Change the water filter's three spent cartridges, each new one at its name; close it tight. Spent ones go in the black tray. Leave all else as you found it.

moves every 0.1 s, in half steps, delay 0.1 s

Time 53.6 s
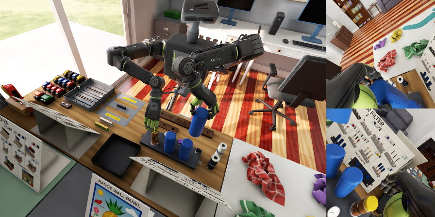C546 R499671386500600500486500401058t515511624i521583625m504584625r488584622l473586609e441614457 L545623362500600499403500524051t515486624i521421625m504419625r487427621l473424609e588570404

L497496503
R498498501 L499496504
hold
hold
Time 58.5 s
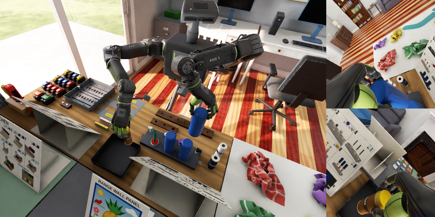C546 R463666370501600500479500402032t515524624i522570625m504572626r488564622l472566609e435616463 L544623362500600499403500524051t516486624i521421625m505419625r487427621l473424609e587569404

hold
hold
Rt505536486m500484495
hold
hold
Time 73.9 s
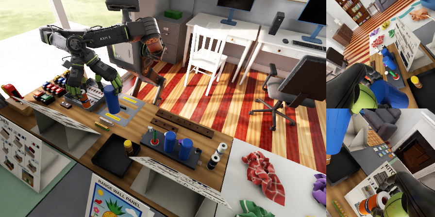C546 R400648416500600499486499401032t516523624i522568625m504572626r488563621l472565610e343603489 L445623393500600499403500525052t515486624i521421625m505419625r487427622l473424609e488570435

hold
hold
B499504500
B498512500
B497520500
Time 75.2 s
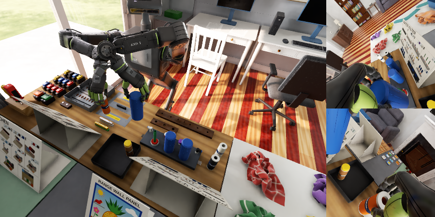C546 R434648405500600499486499401032t516523624i522568625m504572626r488563621l472565610e377603478 L478623383500600499403500525052t515486624i521421625m505419625r487427622l473424609e522570424

B490563500
Rr501499500 B490563500
B490561500
B490558500
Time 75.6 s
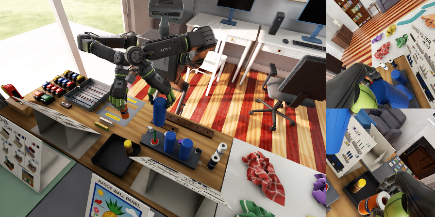C546 R461648397500600499486499401032t515523624i522567625m505572626r487563622l472565610e404603470 L506623374500600499403500525052t515486624i521421625m505419625r487427622l473424609e548570416

B491554500
B492550500
B492544500
B493537500
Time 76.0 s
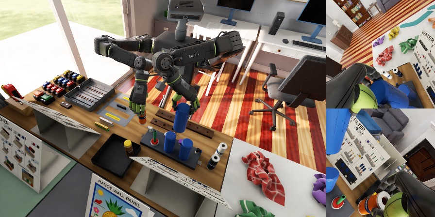C546 R485648389500600499486499401032t515523624i522567625m505572626r488564622l472565610e427603463 L529623367500600499403500525052t515486624i521421625m505419625r487427622l473424609e572570408

B495530500
B496522500
B498514500
hold
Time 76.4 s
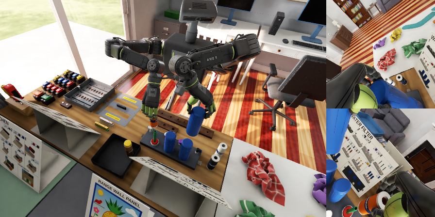C546 R498648385500600500486499401032t515523624i522567625m505572626r488564622l472565610e440603459 L543623362500600500403500525052t515486624i521421625m505419625r487427622l473424609e585570404

hold
hold
Rt503537486i498482494
hold
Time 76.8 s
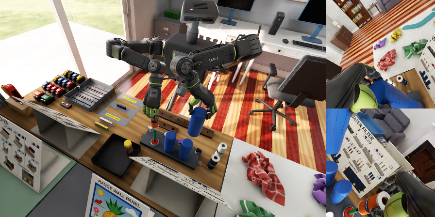C546 R498648385500600499486499401032t515523624i522567625m505572626r488564622l472565610e442603458 L543623362500600499403500525052t515486624i521421625m505419625r487427622l473424609e586570404

hold
hold
hold
hold
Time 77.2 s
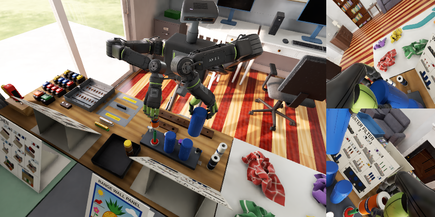C546 R499648385500600499486499401032t516523624i521568625m505572626r488564622l472565610e442603458 L544623362500600499403500525052t515486624i521421625m505419625r487427622l473424609e586570404

R503522505501500504500
R505546505500500506500
R505556505
R503552503
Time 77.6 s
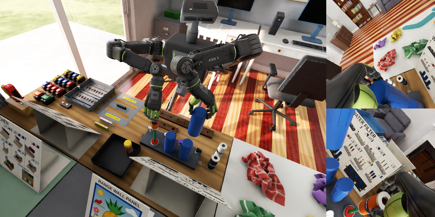C546 R499654385497600500486499401032t516523624i521568625m505572626r488564622l472565610e443605457 L543623362500600499403500525052t515486624i521421625m505419625r487427622l473424609e586570404

R501538502
R501522504
R499514504
R499514502
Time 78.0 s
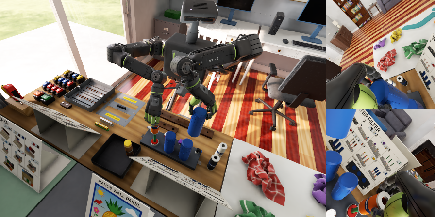C546 R500663385497600500486499401032t516523624i521568625m505572626r488564622l472565610e442609456 L543623362500600499403500525052t515486624i521421625m505419625r487427622l473424609e586570404

hold
hold
R501496502
hold
hold
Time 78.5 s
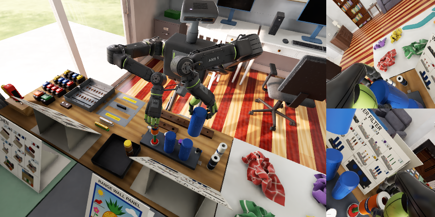C546 R499665385497600500486499401032t516523624i521568625m505572626r488564622l472565610e442611456 L543623362500600499403500525052t515486624i521421625m505419625r487427622l473424609e586570404

hold
hold
Rm500481491
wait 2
R501520504
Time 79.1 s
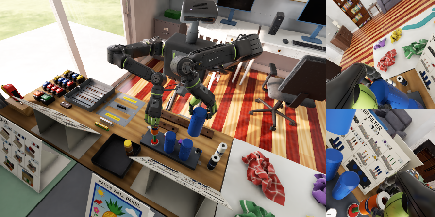C546 R500665385497600500486499401032t516523624i521568625m504572625r488563622l472565610e442611455 L543623362500600499403500525052t515486624i521421625m505419625r487427622l473424609e586570404

R501548504
R501572504502500501500
R501582502
R503570503
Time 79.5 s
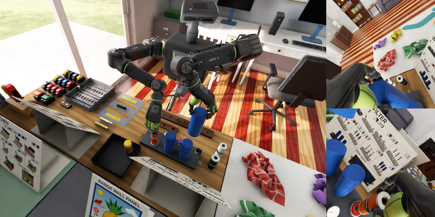C546 R500677386497600501486500401032t516523624i521568625m504571625r488563622l472565610e442616455 L543623362500600499403500525052t515486624i521421625m505419625r487427622l473424609e586570404

R501550504
R499532504
R499518502
R501506502
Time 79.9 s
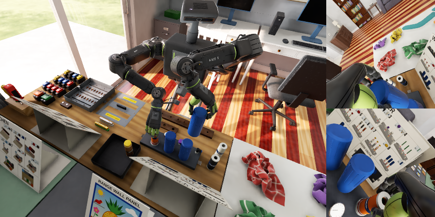C546 R500688386497600500486500401032t516523624i521568625m504571625r488563622l472565610e443623453 L543623362500600499403500525052t515486624i521421625m505419625r487427622l473424609e586570404

Lt503461489m501514497
hold
hold
R499498502500500500500
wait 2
